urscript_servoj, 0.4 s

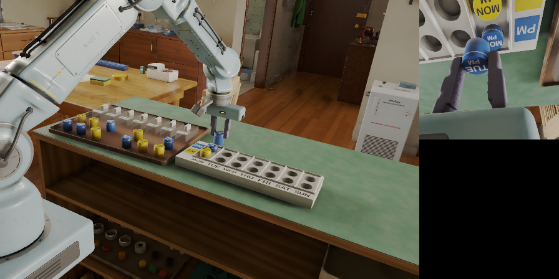R joints 14 43 -4 87 -12 57 -36, 614 -161 93, 0 0 -100, -4 100 0, 29. Torso joints 487. Base. Camera -247 -546 469, 83 39 -39, 45 -89 8
servoj([0.2439, 0.7557, -0.0620, 1.5265, -0.2131, 1.0029, -0.6353])
rq_move(153)
set_torso([0.487])
set_base([0.000, 0.000, 0.0000])

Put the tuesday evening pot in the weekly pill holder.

servoj([0.2858, 0.7919, -0.0718, 1.4713, -0.2081, 1.0281, -0.6471])
rq_move(166)
